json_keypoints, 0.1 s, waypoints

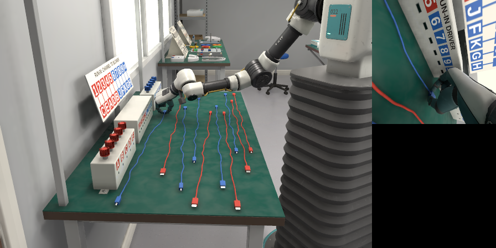R 455 -592 18, -23 -48 -85, 90 -43 0, 4, tips 15 33 123, 16 60 124, 7 44 65, -9 41 58, -21 40 53. Base. Camera 1007 794 507, -40 -85 -35, -90 44 -1
{"arm": {"points": [482.4, -534.5, 119.2, 444.3, -587.0, 17.6, 466.0, -597.2, 17.6], "thumb": [15.2, 32.8, 123.0], "index": [15.9, 59.8, 124.1], "middle": [6.7, 43.7, 65.4], "ring": [-9.5, 40.5, 58.3], "little": [-21.3, 40.4, 52.8]}, "base": [0.0, 0.0, 0.000]}

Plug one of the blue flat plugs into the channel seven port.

{"arm": {"points": [482.1, -534.7, 145.1, 445.8, -588.1, 43.5, 463.9, -596.6, 43.5], "thumb": [16.2, 38.7, 121.4], "index": [16.9, 54.1, 122.4], "middle": [6.7, 43.7, 64.2], "ring": [-9.5, 41.0, 57.5], "little": [-21.2, 41.0, 51.7]}, "base": [-0.1, 0.1, 0.000]}
